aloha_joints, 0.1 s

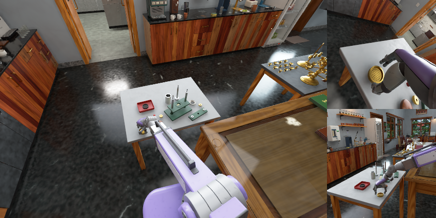R joints -14 67 59 19 -33 -31, 618 195 31, 0 0 -100, 85 53 0, 63, tips 15 9 122, 23 87 123, 7 85 123, -9 32 78, -18 32 70. Torso joints 703. Base. Head -12 49. Camera 32 155 920, 64 -14 -75, -21 -98 0
[-0.250, 1.170, 0.059, 0.340, -0.575, -0.538, 0.67, 0.015, 0.009, 0.122, 0.023, 0.087, 0.123, 0.007, 0.085, 0.123, -0.009, 0.032, 0.078, -0.018, 0.032, 0.070, 0.703, 0.000, 0.000, 0.000, -0.213, 0.855]

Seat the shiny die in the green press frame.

[-0.250, 1.150, 0.064, 0.350, -0.556, -0.551, 0.60, 0.015, 0.011, 0.122, 0.023, 0.083, 0.123, 0.007, 0.080, 0.123, -0.009, 0.032, 0.078, -0.018, 0.033, 0.070, 0.703, 0.000, 0.000, 0.000, -0.213, 0.854]
